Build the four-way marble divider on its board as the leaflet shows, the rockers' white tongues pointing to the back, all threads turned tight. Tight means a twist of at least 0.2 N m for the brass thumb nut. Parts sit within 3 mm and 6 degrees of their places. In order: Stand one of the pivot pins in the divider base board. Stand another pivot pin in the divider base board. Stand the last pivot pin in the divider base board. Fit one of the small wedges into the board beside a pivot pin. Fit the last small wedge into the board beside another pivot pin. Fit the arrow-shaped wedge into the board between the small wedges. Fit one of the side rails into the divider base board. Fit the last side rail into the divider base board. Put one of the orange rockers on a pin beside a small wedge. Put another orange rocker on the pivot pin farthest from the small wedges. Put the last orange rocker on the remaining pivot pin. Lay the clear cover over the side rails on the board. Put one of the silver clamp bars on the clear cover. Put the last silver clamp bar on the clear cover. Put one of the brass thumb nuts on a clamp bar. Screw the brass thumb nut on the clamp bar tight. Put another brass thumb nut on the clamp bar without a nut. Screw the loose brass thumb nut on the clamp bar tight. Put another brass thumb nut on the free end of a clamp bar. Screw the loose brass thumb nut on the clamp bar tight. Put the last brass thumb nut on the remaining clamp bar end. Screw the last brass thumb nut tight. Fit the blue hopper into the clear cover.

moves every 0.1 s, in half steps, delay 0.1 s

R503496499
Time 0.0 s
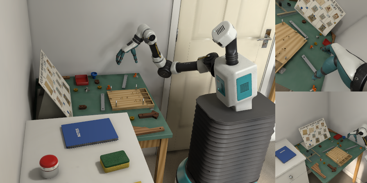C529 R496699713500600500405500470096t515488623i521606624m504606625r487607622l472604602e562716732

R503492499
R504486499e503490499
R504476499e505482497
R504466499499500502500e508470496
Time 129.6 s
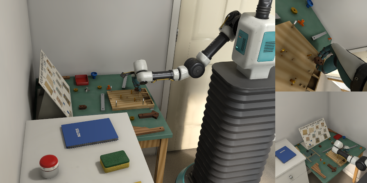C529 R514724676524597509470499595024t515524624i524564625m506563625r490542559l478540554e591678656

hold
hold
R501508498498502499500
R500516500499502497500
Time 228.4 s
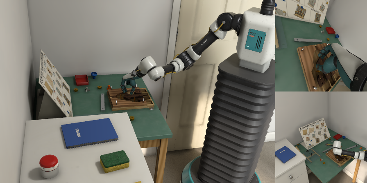C529 R498716645499600497415500553027t515526624i524568625m507568625r490540566l479539559e583681686

R476498366502432501500
R477500371502434501500
R480502382502440501500
R483508398502448501500
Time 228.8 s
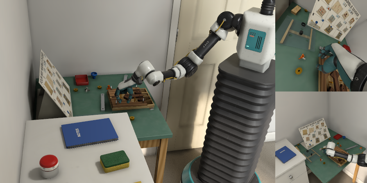C529 R493717620501600500401501510027t515526624i524568625m507568625r490540566l479539559e583682667

R491522432499466502500
R497534465499484502500
R501528492
hold
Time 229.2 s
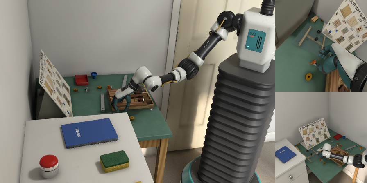C529 R491722607500600501401500489027t515526624i524568625m507568625r490540566l479539559e582679656

hold
R504498501
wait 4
R504496501
hold
hold
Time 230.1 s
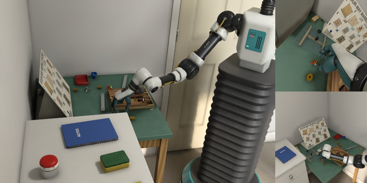C529 R491723607500600500401500490027t515526624i524568625m507568625r490540566l479539559e582679655

hold
R504520501498502499500
R504540501
R504548501
R502534501
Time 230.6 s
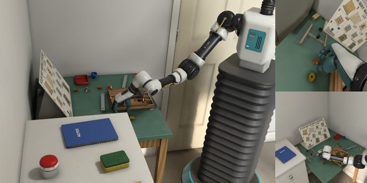C529 R491728608501600500400501491027t515526624i524568625m507568625r490540566l479539559e583680655

R502518501
hold
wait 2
Rt500505500i500495500m500495500
hold
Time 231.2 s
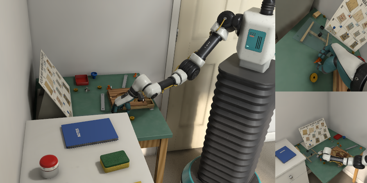C529 R491732608500600500400500491027t515526624i524568625m507568625r490540566l479539559e583680654

Rt500505500i500495500m500495500
Rt500504500i500495500m500495500
Rt500504500i500495500m500495500
Rt500504500i500495500m500495500
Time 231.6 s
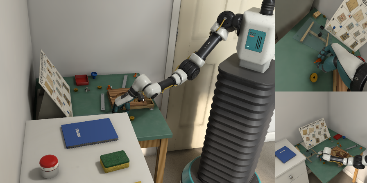C529 R491732608500600500400500491016t515531624i524562625m507562625r490540566l479539559e584680654

Rt500504500i500495500m500495500
Rt500504500i500495500m500495500
Rt500505500i500495500m500495500
Rt500501500i500498500m499499500
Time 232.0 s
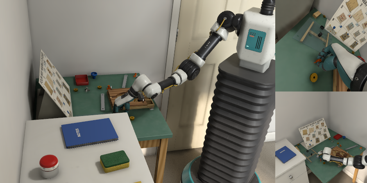C529 R491732608500600500400500491006t515535625i524556626m507556626r490540566l479539559e584680654

Rt501505498i499498499m499498499r500500499l500501499
Rr500500497l500501498
Rt501508498i499496499m500496499l501500497
Rt500507499r500500497l501500497
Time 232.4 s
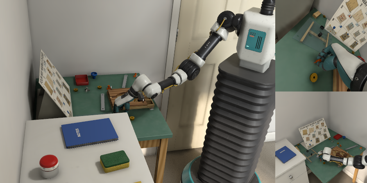C529 R491732608500600500400500491004t515536624i524555626m506555626r490541565l478539558e583680654

hold
hold
Rm500497498r500501498l500501499
R502492501
R502460501
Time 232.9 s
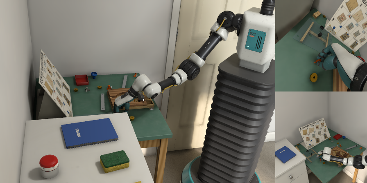C529 R491732608500600500400500491003t515536625i524555626m506554626r490541562l479540555e583680654

R503426503500498500500
R507406517500478500500
R516414535500454500500
R523444554500428500500
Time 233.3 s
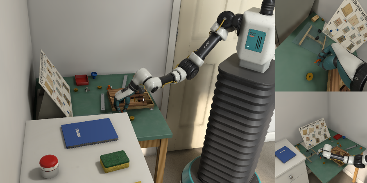C529 R491721609500600499401500486004t515536625i524555626m507554626r490541560l479540555e582680658

R526472561500414500500
R529490566500408500500
R530492564498408499500
R530496564499410497500
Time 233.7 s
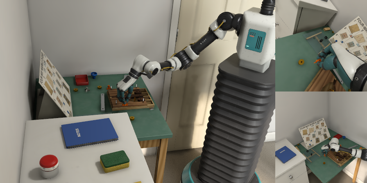C529 R496714620500600500422500437004t515536625i524555626m507554626r490541560l479540555e577677685

R528494564499410497500
R528496564498410499500
R528494564498412499500
R527496566499410497500
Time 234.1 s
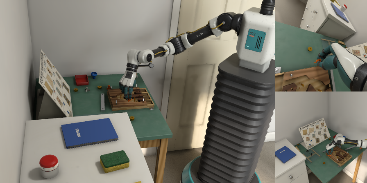C529 R501714632500600501473501404004t515536625i524555626m507554626r490541560l479540555e570662704

R527496566499408497500
R526498563498412499500
R524500556500420500500
R519512544501440498500
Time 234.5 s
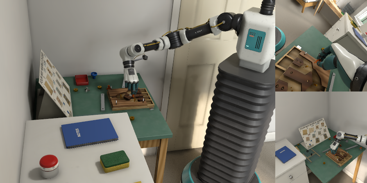C529 R506714645500600500534500406004t515536625i524555626m507554626r490541560l479540555e565655703

R516526528501464498500
R510526516501484498500
hold
R504500501
